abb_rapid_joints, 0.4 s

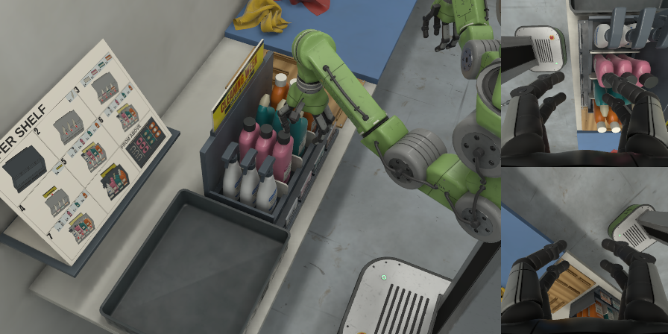R joints 63 -27 78 57 125 141 -73, 250 -538 211, 0 0 -100, -70 71 0, 50, tips 19 -33 146, 18 33 147, -18 33 147, -18 -33 146. L joints -22 -18 89 43 115 154 -45, 462 39 288, 0 0 -100, 100 -5 0, 59, tips 18 38 147, 18 -37 147, -18 -38 147, -18 38 147. Torso joints 836. Base. Camera 200 914 1311, 26 -55 -79, -91 -42 0
T_ROB_R: MoveAbsJ [63.5,-26.6,78.5,57.5,125.4,140.6,-72.6], vmax, fine, tool0;
T_ROB_R: g_MoveTo 49.9;
T_ROB_R: Set_thumb [18.5,-32.8,146.1];
T_ROB_R: Set_index [18.4,33.1,146.6];
T_ROB_R: Set_middle [-18.4,33.2,146.6];
T_ROB_R: Set_ring [-18.4,-33.1,146.3];
T_ROB_L: MoveAbsJ [-22.5,-17.5,89.2,43.3,114.9,153.9,-45.2], vmax, fine, tool0;
T_ROB_L: g_MoveTo 59.3;
T_ROB_L: Set_thumb [18.4,37.9,146.8];
T_ROB_L: Set_index [18.4,-37.4,146.7];
T_ROB_L: Set_middle [-18.4,-37.8,146.6];
T_ROB_L: Set_ring [-18.4,37.5,146.8];
Set_torso [836.3];
Set_base [0.0,0.0,0.0];

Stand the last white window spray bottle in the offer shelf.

Stop;
